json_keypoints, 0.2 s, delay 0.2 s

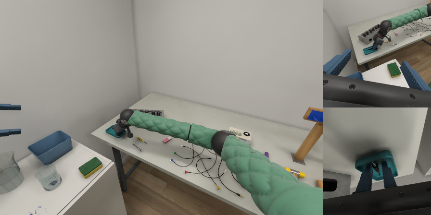R 919 103 23, 45 36 -82, -63 78 0, 22. L 687 417 328, 45 -81 -39, -88 -33 -33, 110. Camera 151 -13 636, 84 -18 -51, -21 -98 1
{"right": {"points": [865.6, 60.0, 120.8, 932.5, 86.7, 22.6, 906.5, 119.1, 22.4]}, "left": {"points": [633.3, 513.9, 374.6, 629.7, 395.5, 306.7, 744.5, 438.8, 349.8]}}

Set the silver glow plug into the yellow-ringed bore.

{"right": {"points": [859.7, 55.6, 146.1, 926.6, 82.3, 47.8, 900.5, 114.6, 47.7]}, "left": {"points": [633.3, 514.0, 374.5, 629.8, 395.6, 306.6, 744.5, 438.9, 349.8]}}
